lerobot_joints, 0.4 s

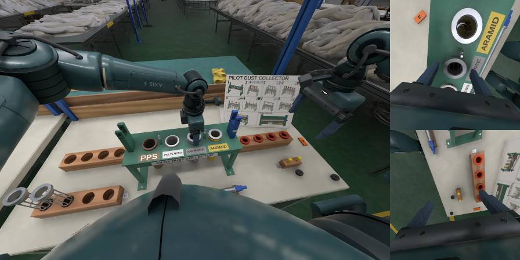R joints 89 89 -75 118 -83 102 -60, 338 -408 329, -1 0 -100, 100 0 -1, 110. L joints 102 0 -111 84 -75 71 -11, 429 -64 227, 0 0 -100, -100 0 0, 74. Torso joints 432. Base. Head -10 48. Camera 107 -13 618, 66 -11 -75, -17 -99 0
{"right_j1.pos": 88.8, "right_j2.pos": 88.8, "right_j3.pos": -75.0, "right_j4.pos": 118.1, "right_j5.pos": -83.1, "right_j6.pos": 102.4, "right_j7.pos": -59.7, "right_grip.pos": 100, "left_j1.pos": 102.4, "left_j2.pos": 0.4, "left_j3.pos": -110.9, "left_j4.pos": 84.0, "left_j5.pos": -74.7, "left_j6.pos": 71.3, "left_j7.pos": -11.2, "left_grip.pos": 68, "t1.pos": 432.0, "forward.pos": 0.0, "left.pos": 0.0, "turn_left.pos": 0.0, "pan.pos": -9.6, "tilt.pos": 48.3}

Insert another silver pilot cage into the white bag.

{"right_j1.pos": 88.8, "right_j2.pos": 88.8, "right_j3.pos": -74.9, "right_j4.pos": 118.2, "right_j5.pos": -83.1, "right_j6.pos": 102.4, "right_j7.pos": -59.7, "right_grip.pos": 100, "left_j1.pos": 106.9, "left_j2.pos": 8.4, "left_j3.pos": -109.7, "left_j4.pos": 95.5, "left_j5.pos": -74.2, "left_j6.pos": 72.1, "left_j7.pos": -8.3, "left_grip.pos": 69, "t1.pos": 432.0, "forward.pos": 0.0, "left.pos": 0.0, "turn_left.pos": 0.0, "pan.pos": -9.6, "tilt.pos": 48.3}
